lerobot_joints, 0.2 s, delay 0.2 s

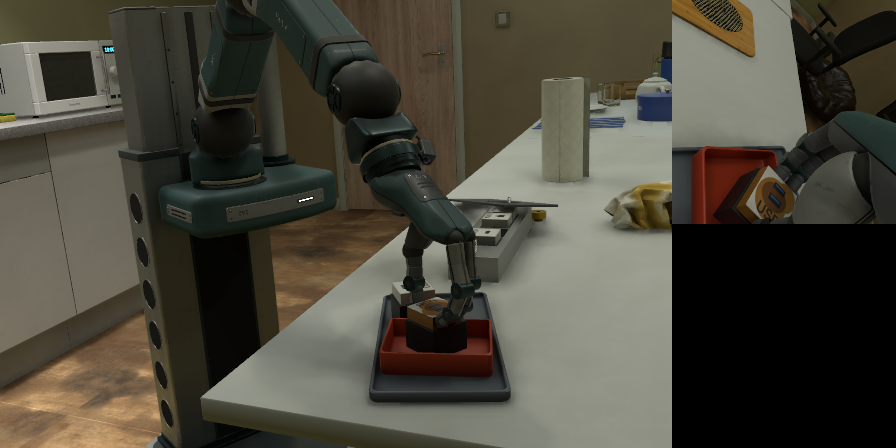R joints 11 42 80 21 -11, 737 -118 63, -2 -11 -99, 100 -4 -1, 35, tips 16 21 124, 21 71 125, 4 71 125. Torso joints 470. Base. Camera 1216 -565 318, -80 55 -24, 58 81 -8
{"j1.pos": 10.6, "j2.pos": 42.2, "j3.pos": 79.8, "j4.pos": 21.3, "j5.pos": -10.6, "grip.pos": 37, "thumb_x.pos": 15.8, "thumb_y.pos": 21.1, "thumb_z.pos": 124.4, "index_x.pos": 20.8, "index_y.pos": 71.3, "index_z.pos": 125.0, "middle_x.pos": 4.1, "middle_y.pos": 71.2, "middle_z.pos": 125.2, "t1.pos": 469.6, "forward.pos": 0.0, "left.pos": 0.0, "turn_left.pos": 0.0}

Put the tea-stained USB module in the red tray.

{"j1.pos": 10.6, "j2.pos": 42.9, "j3.pos": 80.0, "j4.pos": 20.5, "j5.pos": -10.6, "grip.pos": 21, "thumb_x.pos": 15.8, "thumb_y.pos": 35.1, "thumb_z.pos": 121.4, "index_x.pos": 20.7, "index_y.pos": 64.3, "index_z.pos": 124.0, "middle_x.pos": 4.1, "middle_y.pos": 65.1, "middle_z.pos": 123.2, "t1.pos": 469.6, "forward.pos": 0.0, "left.pos": 0.0, "turn_left.pos": 0.0}
